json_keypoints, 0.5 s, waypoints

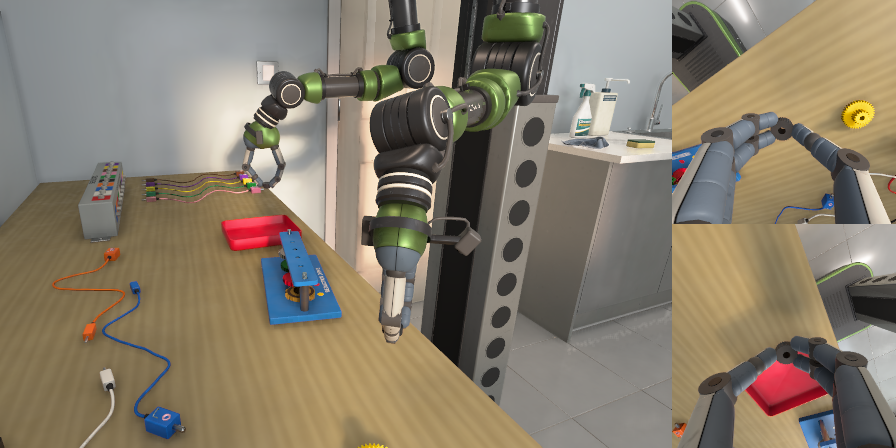R 381 -247 109, -5 3 -100, -93 37 6, 15, tips 0 -16 144, 12 16 146, -12 16 146. L 403 433 94, -3 -5 -100, 59 81 -6, 15, tips 0 16 145, 12 -15 146, -12 -16 146. Base. Camera 649 807 374, -38 -86 -33, -92 40 2
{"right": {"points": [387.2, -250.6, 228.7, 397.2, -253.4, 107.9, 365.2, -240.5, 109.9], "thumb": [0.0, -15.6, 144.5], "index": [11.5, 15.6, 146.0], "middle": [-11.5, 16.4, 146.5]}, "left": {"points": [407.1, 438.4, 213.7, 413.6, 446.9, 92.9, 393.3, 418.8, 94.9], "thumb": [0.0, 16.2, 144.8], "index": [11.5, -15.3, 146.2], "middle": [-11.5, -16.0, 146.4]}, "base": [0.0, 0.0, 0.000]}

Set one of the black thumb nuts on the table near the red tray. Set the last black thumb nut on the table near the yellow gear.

{"right": {"points": [383.1, -285.1, 153.8, 386.3, -286.7, 33.5, 368.2, -277.1, 34.6], "thumb": [0.0, -1.9, 138.7], "index": [11.5, 4.6, 142.0], "middle": [-11.5, 3.5, 141.5]}, "left": {"points": [406.1, 447.2, 150.2, 408.4, 450.3, 29.8, 396.0, 434.3, 30.9], "thumb": [0.0, 7.0, 141.3], "index": [11.5, -7.2, 143.1], "middle": [-11.5, -5.8, 142.3]}, "base": [-0.2, 0.5, 0.000]}
